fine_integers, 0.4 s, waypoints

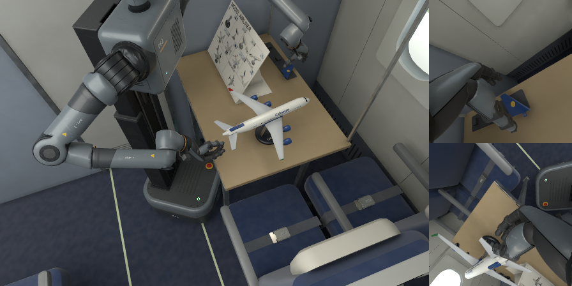R 333 -167 993, 79 60 -8, -3 -11 -99, 16, tips 16 31 123, 25 64 124, 6 63 125, -13 40 66. L 540 407 950, -23 8 -97, -67 -74 10, 92, tips 16 8 123, 29 -101 125, 6 -101 124, -13 -41 67. Base. Camera 530 -736 1939, -20 51 -84, 96 27 -6
33324,-16733,99289,-15561,7089,-7483,1630,1644,3065,12303,2502,6360,12450,560,6332,12479,-1310,4011,6642,54040,40651,95038,28903,-11301,-3845,9210,1632,785,12330,2854,-10084,12460,560,-10067,12438,-1313,-4050,6674,0,0,0

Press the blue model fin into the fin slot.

33277,-16742,99311,-15558,7087,-7488,1641,1656,2989,12303,2533,6282,12453,560,6414,12408,-1331,4020,6595,52114,44334,92270,29918,-10819,-2124,9180,1645,699,12327,2857,-10031,12457,560,-10040,12432,-1315,-4049,6684,-4,0,2
